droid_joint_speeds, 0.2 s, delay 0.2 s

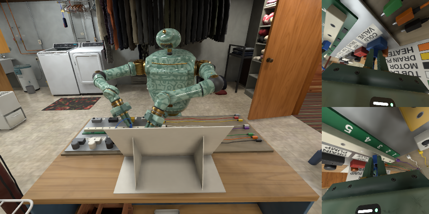R joints 93 55 -90 106 110 -58 -6, 549 -161 68, 23 54 -81, -92 38 0, 12. L joints 100 16 -99 84 82 -57 51, 629 -35 67, 44 -39 -81, 67 75 0, 12. Torso joints 229. Base. Camera 1238 210 537, -87 -22 -43, -23 97 -3

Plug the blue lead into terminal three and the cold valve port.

[0.05, 0.00, 0.01, 0.03, 0.02, -0.04, 0.05, 1.00, 0.04, 0.02, 0.01, 0.04, 0.03, -0.04, 0.02, 1.00, 0.000, 0.000, 0.000, 0.00]
